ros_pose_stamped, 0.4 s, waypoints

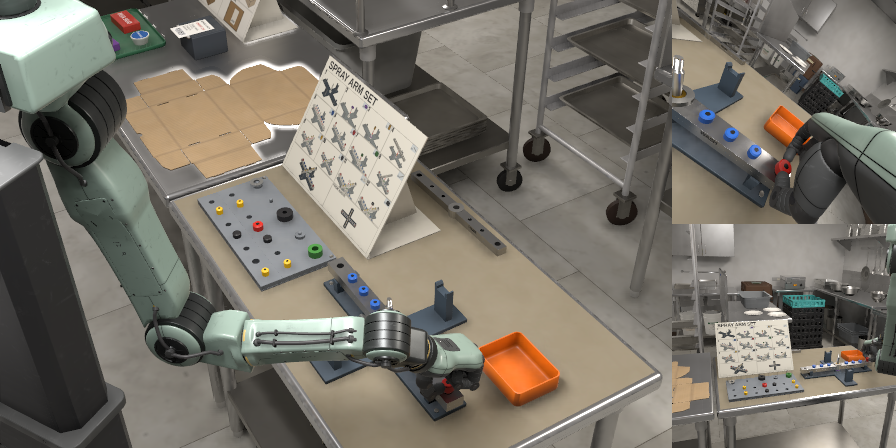R 343 -468 58, 6 -4 -100, 86 -50 7, 8, tips 23 37 128, 24 74 130, 8 54 76, -14 52 67. Base. Camera -636 -864 1265, 66 42 -62, 50 -86 -4
pose: {position: {x: 0.3431, y: -0.4684, z: 0.0579}, orientation: {x: 0.866, y: 0.498, z: 0.015, w: 0.033}}
gripper: {position: 0.0079}
thumb: {thumb_x: 0.0225, thumb_y: 0.0373, thumb_z: 0.1282}
index: {index_x: 0.0238, index_y: 0.0742, index_z: 0.1299}
middle: {middle_x: 0.0084, middle_y: 0.0542, middle_z: 0.0756}
ring: {ring_x: -0.0142, ring_y: 0.0521, ring_z: 0.0669}
base: {forward: 0.0000, left: 0.0000, turn_left: 0.000}

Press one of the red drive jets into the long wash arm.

pose: {position: {x: 0.3430, y: -0.4688, z: 0.0509}, orientation: {x: 0.866, y: 0.498, z: 0.015, w: 0.034}}
gripper: {position: 0.0000}
thumb: {thumb_x: 0.0241, thumb_y: 0.0502, thumb_z: 0.1225}
index: {index_x: 0.0257, index_y: 0.0626, index_z: 0.1241}
middle: {middle_x: 0.0084, middle_y: 0.0538, middle_z: 0.0758}
ring: {ring_x: -0.0143, ring_y: 0.0521, ring_z: 0.0669}
